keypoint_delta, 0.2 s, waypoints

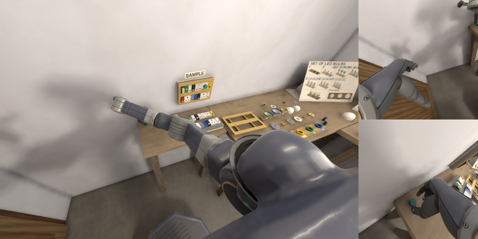R -224 543 548, -9 99 8, 65 0 76, 18, tips 15 24 125, 16 70 125, 6 44 74, -10 40 67, -22 40 60. L -466 273 29, 0 100 0, 57 0 -82, 96, tips 15 12 123, 21 -106 124, 4 -106 125, -13 -107 122, -28 -104 102. Base. Head -35 45. Camera 587, 0 70 71, 100 0 0

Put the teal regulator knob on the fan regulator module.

R500503500500499501500499501t499499499i500500501m500500500r500501499l500500500 L500500500499500500499500500 B500500500
